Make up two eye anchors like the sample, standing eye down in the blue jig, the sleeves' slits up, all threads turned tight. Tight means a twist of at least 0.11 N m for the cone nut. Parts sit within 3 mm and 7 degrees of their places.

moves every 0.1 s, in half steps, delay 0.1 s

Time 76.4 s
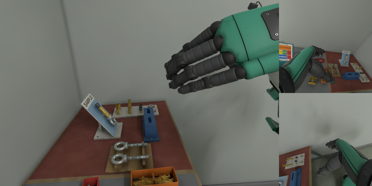C519 R595533440422563506536536586096t515488623i521606624m504606625r487607622l472604602e686551404 L527515317476560576597509524096t515512623i521394624m504394625r487393622l472396602e534535222

hold
B500499505
B500497516
B501494533
B502491548
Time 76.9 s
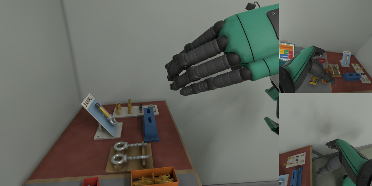C519 R590533439422563502532536588096t515488623i521606624m504606625r487607622l472604602e682551408 L527515314472560575596509528096t515512623i521394624m504394625r487393622l472396602e538535219

B502489561
B503487569
B503486574
B503486574
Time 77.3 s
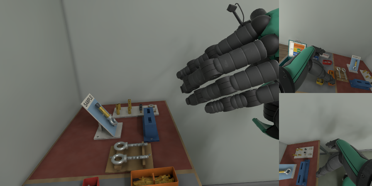C519 R567533435423563488515536592096t515488623i521606624m504606625r487607622l472604602e664551421 L529515300459560569589509545096t515512623i521394624m504394625r487393622l472396602e557535209

B502488570
B502489561
B502491549
B501494533
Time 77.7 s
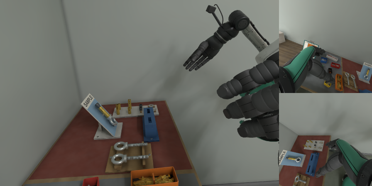C519 R547533427426563475499536593096t515488623i521606624m504606625r487607622l472604602e645551430 L533515287447560561580509560096t515512623i521394624m504394625r487393622l472396602e577535202

B501497516
hold
hold
hold
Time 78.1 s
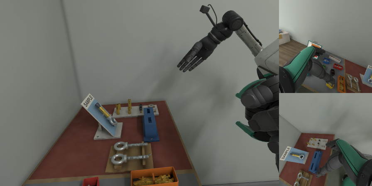C519 R544533425427563473496536593096t515488623i521606624m504606625r487607622l472604602e641551431 L533515285446560559578509562096t515512623i521394624m504394625r487393622l472396602e580535202

hold
R502496499 L502496499
R502488499e506488498 L504488501e492494502
R504478501e512474499 L504476501501500502500e489484505
R504466501501500502500e516458500 L506466500e493474504
R506458500e518448504 L506458500e501464504
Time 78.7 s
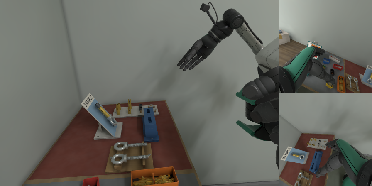C519 R544530425427563473496536593096t515488623i521606624m504606625r487607622l472604602e643546431 L534511285445559559578510562096t515512623i521394624m504394625r487393622l472396602e578532202

R504450499e514438505 L504450501e502458506
R502446499e510436508 L502444501e498456509
R500452500e510440508 L500450500e502460506
R500456500e512444507 L500456500e507462502
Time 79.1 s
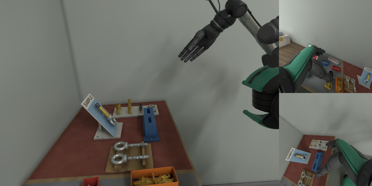C519 R545519425427562473496535593096t515488623i521606624m504606625r487607622l472604602e645533432 L535501286445559559578510562096t515512623i521394624m504394625r487393622l472396602e578524204

R500458500e510444508 L500460500e509462502
R500454500e510444508 L502458499e509462502
R500458500e510446508 L500458500e511462501
R500460500e510448506 L500460500e511462501
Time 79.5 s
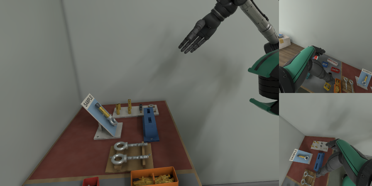C519 R545510425427562473496535593096t515488623i521606624m504606625r487607622l472604602e647522434 L535492285445559559578510562096t515512623i521394624m504394625r487393622l472396602e580516204

R500462500e508450506 L498462501e509464502
R500460500e506452507 L498462501e507466502
R500464500e506454507 L500464500e509468502
R498464501e506454507 L499464498e508468500
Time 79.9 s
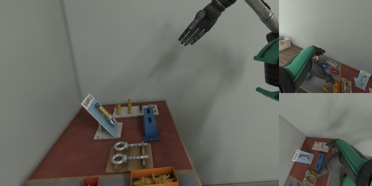C519 R545502425427562473496535593096t515488623i521606624m504606625r487607622l472604602e648512435 L535484286445559559578510562096t515512623i521394624m504394625r487393622l472396602e582509205

R500464500e506452507 L499464498e509466502
R500458500e506448507 L498460501e507464502
R499458498e506448507 L498460501e507462502
R498460499e504448507 L500460500e505464503
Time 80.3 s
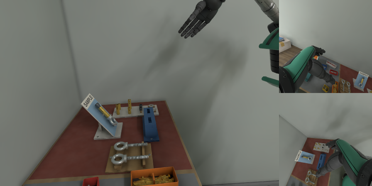C519 R545494425427562473496535593096t515488623i521606624m504606625r487607622l472604602e649501436 L535476286445559559578510562096t515512623i521394624m504394625r487393622l472396602e583501205

R498458499e504448507 L499456498e503462505
R498454501e502446506 L498456499e502462506
R498458501e503448505 L498460501e503464505
R498460501e503450505 L498462501e502464506
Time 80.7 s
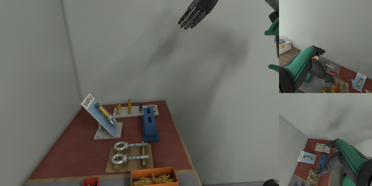C519 R545486425427562473496535593096t515488623i521606624m504606625r487607622l472604602e650490438 L534468285445559559578510562096t515512623i521394624m504394625r487393622l472396602e584494206

R498458499e502448506 L498458501e500464506
R498458501e502448506 L496460499e498466507
R498466501499500498500e505450505 L496466499499500498500e501470504
R498478501e505460503 L498478501e497480505
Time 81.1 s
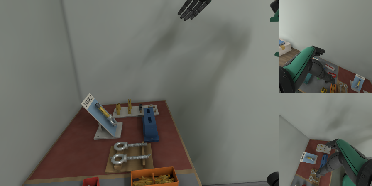C519 R544478425427562473496535593096t515488623i521606624m504606625r487607622l472604602e650480439 L534460285445559559578509562096t515512623i521394624m504394625r487393622l472396602e584487207

R498488499e502478501 L498488501e491494506
L498498501e489504507
hold
hold
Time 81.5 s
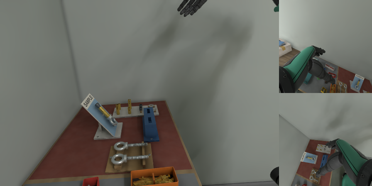C519 R544476425427563473496536593096t515488623i521606624m504606625r487607622l472604602e651477439 L533458285446560559578509562096t515512623i521394624m504394625r487393622l472396602e583487208

hold
hold
Rm500499500
Ri498500500m500485500r500492501l500499501
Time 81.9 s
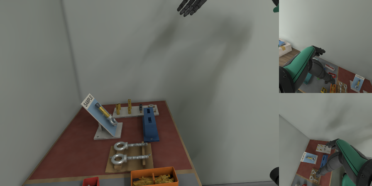C519 R544476425427563473496536593096t515488623i521606624m504606625r487607622l472604602e650477439 L533458285446560559578509562096t515512623i521394624m504394625r487393622l472396602e583487208

Ri496500500m500453485r500462496l502480507
Ri495500500m501445465r502438471l505448498
Rm502460454r502448450l507438471
Ri498500500m502484465r503475452l505460452
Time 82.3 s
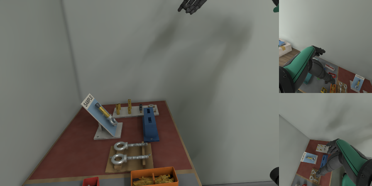C519 R544476425427563473496536593076t515488623i517605624m505552600r488552605l475564606e650477439 L533458285446560559578509562096t515512623i521394624m504394625r487393622l472396602e583487208

Rr501496474
Rl500501483
Rr500500498l501500498
R500500500r500500499l501500498
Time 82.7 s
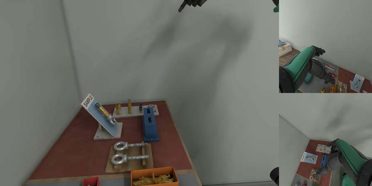C519 R544476425427563473496536593072t515488623i515605624m506544575r490540567l479538561e650477439 L533458285446560559578509562096t515512623i521394624m504394625r487393622l472396602e583487208

R498502499502496499500
R493504496505492497500
R486506493509486494500
R479510491514478490500
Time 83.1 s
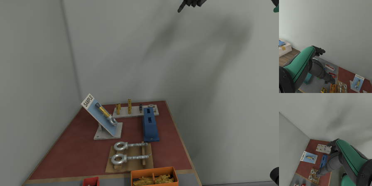C519 R543477424430566471492533594072t515488623i515606624m506544575r490540566l479538560e649477440 L534458285446560559578509562096t515512623i521394624m504394625r487393622l472396602e583487208

R474514488518472489500
R469520485522466488500e463508518
R465526484523460486500e456510520
R462530481526454483500e450512521
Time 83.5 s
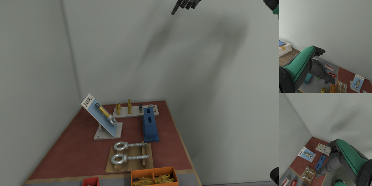C519 R537481421444576466472521594072t515488623i515606624m506544575r490540566l479538560e642478443 L533458285446560559578509562096t515512623i521394624m504394625r487393622l472396602e582487208

R457536478530448482500e448512522
R455542477535442483500e441516520
R454548475537438482500e439518518
R454554473539434482500e434524517
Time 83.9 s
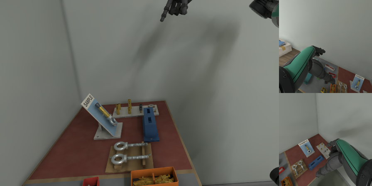C519 R529490417469590468439507579072t515488623i515606624m506544575r490540566l479538560e630481447 L533458285446560559578509562096t515512623i521394624m504394625r487393622l472396602e582487208

R453558471539430484500e431528514
R451564469539428484500
R453570469542426485500
R452574467542422487500
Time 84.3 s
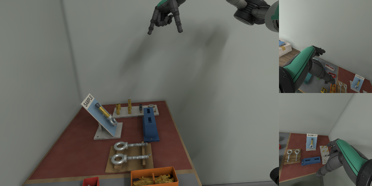C519 R520503411493599485408499539072t515488623i515606624m506544575r490540566l479538560e615488449 L533458285446560559578509562096t515512623i521394624m504394625r487393622l472396602e582487208

R454578465540420487500
R455582464541420489500
R457584462539420492500
R461584461538420494500
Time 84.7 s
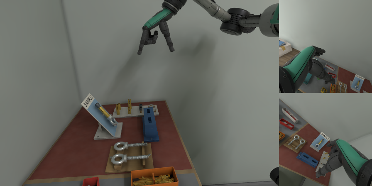C519 R511520405502599513401504484072t515488623i515606624m506544575r490540566l479538560e600499448 L533458285446560559578509562096t515512623i521394624m504394625r487393622l472396602e582487208

R462584456536420497500e447564481
R466584455533422500500e453566477
R469584452531424500500e458566474
R473582451529426501500e461562471
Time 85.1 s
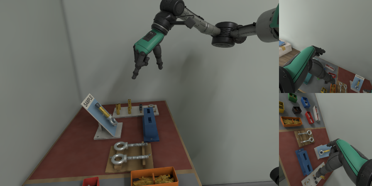C519 R504537397491593535424516437072t515488623i515606624m506544575r490540566l479538560e590512443 L533458285446560559578509562096t515512623i521394624m504394625r487393622l472396602e582487208

R474576449526430504500e469562469
R479574450524434504500e475560467
R483568451522438507500e479556468
R487560450520442507500e484550469
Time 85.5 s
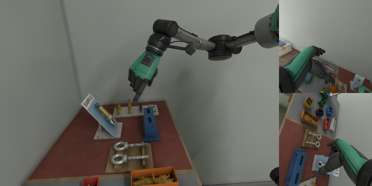C519 R498552387470586541460528413072t515488623i515606624m506544575r490540566l479538560e584524437 L533457285446560559578509562096t515512623i521394624m504394625r487393622l472396602e583487208

R489556451516448506500e488548470
R492548454514454507500e490540471
R496544460512460505500e493536475
R497534466510468506500e496530476
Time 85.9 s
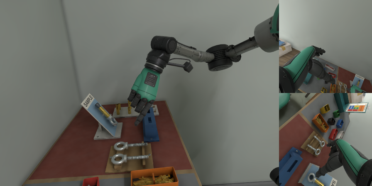C519 R496562377454580537490537408072t515488623i515606624m506544575r490540566l479538560e582533431 L533458285446560559578509562096t515512623i521394624m504394625r487393622l472396602e582487208

R497528472507474504500e497526480
R498520478505480505500e498518486
R500514485503486503500e500512492
R500506492
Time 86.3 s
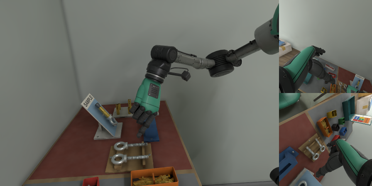C519 R495567372446578533502541409072t515488623i515606624m506544575r490540566l479538560e581537428 L533458285446560559578509562096t515512623i521394624m504394625r487393622l472396602e582487208

R499502498500498500500
hold
R500498500
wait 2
R497508503t500502500i500499500
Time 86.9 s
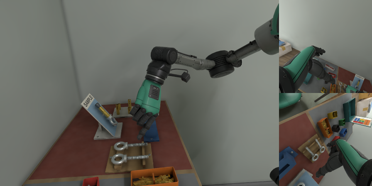C519 R495567372446578533503541409072t515488623i515606624m506544575r490540566l479538560e581537427 L533458285446560559578509562096t515512623i521394624m504394625r487393622l472396602e582487208

R493518504t500507502i500493502
R486536508t500512501i500488501
R480546511t500515501i500485501
R477554514i500488500
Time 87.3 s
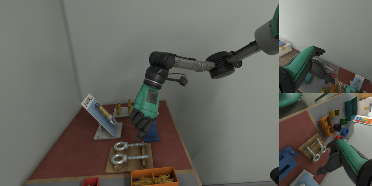C519 R492574374446578533503541409053t515500625i515592625m506544575r490540566l479538560e581538426 L533458285446560559578509562096t515512623i521394624m504394625r487393622l472396602e582487208

R476554512t500510500i500488500
R482542511t500511500i500488500
R489528507t500511500i500488500
R497512503t500510500i500495500
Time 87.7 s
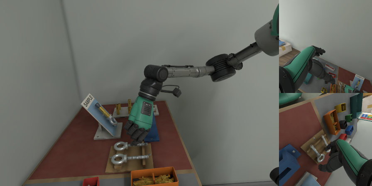C519 R488582376446578533503541409032t515513625i515577626m506544575r490540566l479538560e581540425 L533458285446560559578509562096t515512623i521394624m504394625r487393622l472396602e582487208

R500504500t500508500i500495500
Rt500502499i500494499m500500499r500500499l500501499
Rt501517496i502478495m500500497r500500497l500501498
Rt500501500i500499500m500499500r500501500l500501500
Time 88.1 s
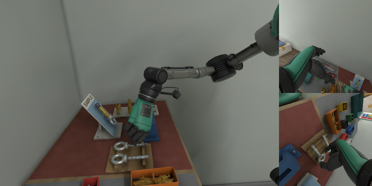C519 R488583376446578533503541409017t515523624i516566624m506544573r490540565l479539559e581541424 L533458285446560559578509562096t515512623i521394624m504394625r487393622l472396602e582487208

Rt501513498i501490498m500500499r500500499l500500499
Rt499494501i498511502m500500502r500500502l500500501
hold
Rt499492501r500500501
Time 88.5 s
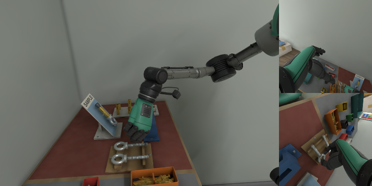C519 R488583376446578533503541409016t515525624i515569625m506544574r490540566l479539559e581541424 L533458285446560559578509562096t515512623i521394624m504394625r487393622l472396602e582487208

hold
hold
R499498498
hold
hold
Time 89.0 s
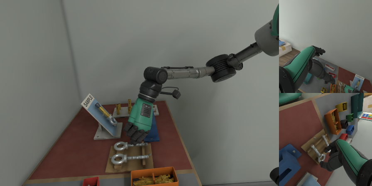C519 R488583376446578533503541409021t515522624i515572625m506544575r490540566l479539559e581541424 L533458285446560559578509562096t515512623i521394624m504394625r487393622l472396602e582487208

hold
R498504499
R497508497
R495516495502500499500
R490524494
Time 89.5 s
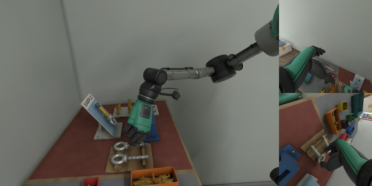C519 R488585375446577533503541409021t515522624i515572625m506544575r490540566l479539559e581541423 L533458285446560559578509562096t515512623i521394624m504394625r487393622l472396602e582487208

R487530497
R484532502
R483528506
R486522508500500500500
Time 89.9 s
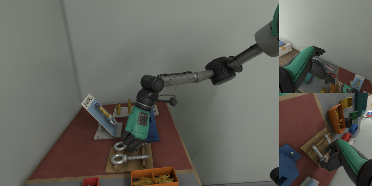C519 R484591375446578533503541409021t515522624i515572625m506544575r490540566l479539559e579543421 L533458285446560559578509562096t515512623i521394624m504394625r487393622l472396602e582487208

R489514505
R495508503
hold
hold
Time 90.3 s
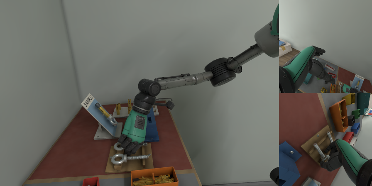C519 R483593376446577533503541409021t515522624i515572625m506544575r490540566l479539559e579543420 L533458285446560559578509562096t515512623i521394624m504394625r487393622l472396602e582487208

hold
hold
R499500502i501500500
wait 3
Rt501502500i500498500
Rt501504500i500496500
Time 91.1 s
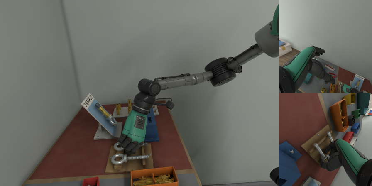C519 R483593376446577533503541409021t515522624i515571625m506544575r490540566l479539559e579543420 L533458285446560559578509562096t515512623i521394624m504394625r487393622l472396602e582487208

Rt500504500
Rt500504500i500496500
Rt500503500i500496500
Rt500503500
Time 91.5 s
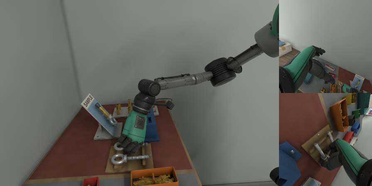C519 R483593376446577533503541409013t515527624i516566625m506544575r490540566l479539559e579543420 L533458285446560559578509562096t515512623i521394624m504394625r487393622l472396602e582487208

Rt500503500i500496500
Rt500503500i500496500
R502500499t500499500i500498500
Rt500506498i500495498m500500499r500500499
Rt501514496i502488496m500500497r500500497l500500497
Rt502519494i503484494l501500497
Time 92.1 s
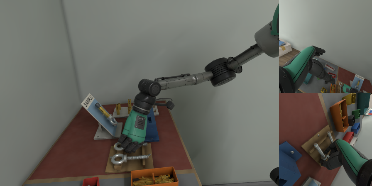C519 R483593376446577533503541409010t515528624i515563625m507544574r490540566l479539559e579543420 L533458285446560559578509562096t515512623i521394624m504394625r487393622l472396602e582487208

Rm500500497r500500497
Rt501517495m500500497r500500497l501501498
Rm500500497l500500498
Rm500500497r500500497l500500498
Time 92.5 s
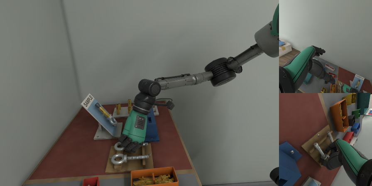C519 R483593376446577533503541409009t515529624i516563625m507544570r490540562l479540556e579543420 L533458285446560559578509562096t515512623i521394624m504394625r487393622l472396602e582487208

Ri502484495m500500497r500500497l500500498
R500498500
R500490500m500500497r500501498l500501498
R500478500
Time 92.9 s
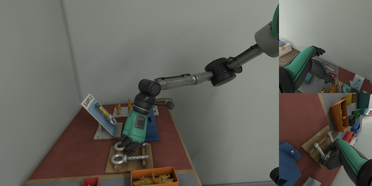C519 R483593376446578533503541409009t515530624i516563625m507544567r490540559l479540553e579543420 L533458285446560559578509562096t515512623i521394624m504394625r487393622l472396602e582487208

R501458502498504499500t502516495m500500497r500501498l500501498
R502446506491508498500
R505444511479520499500
R509452518467534500500m500501499r499501499
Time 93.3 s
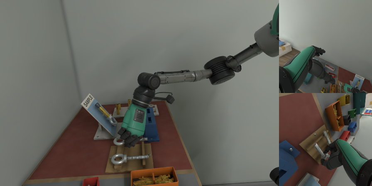C519 R483585377448579532500538407009t516530624i516563625m507544563r491541557l478541551e579541422 L533458285446560559578509562096t515512623i521394624m504394625r487393622l472396602e582487208

R513460526456546499500
R514464529450552499500
R516466531446554500500
R516466531446554500500
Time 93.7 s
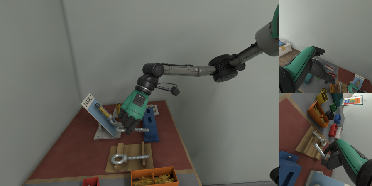C519 R486577382457588521469508405009t516530624i516563625m507545563r490542556l478541551e589542428 L533458285446560559578509562096t515512623i521394624m504394625r487393622l472396602e582487208

R516468531446554500500e562514517
R514468531448556499500
R516470531448556499500
R516470531446554500500
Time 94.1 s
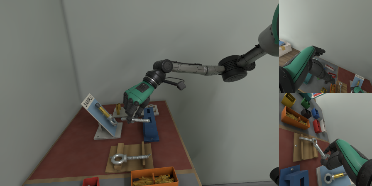C519 R489571387463593502435476428009t516530624i517563625m507545563r490542556l478541551e601545431 L533458285446560559578509562096t515512623i521394624m504394625r487393622l472396602e582487208

R519472532446554500500
R520476536448554499500
R521486542448556499500e562552451
R523494548448556499500e559558435
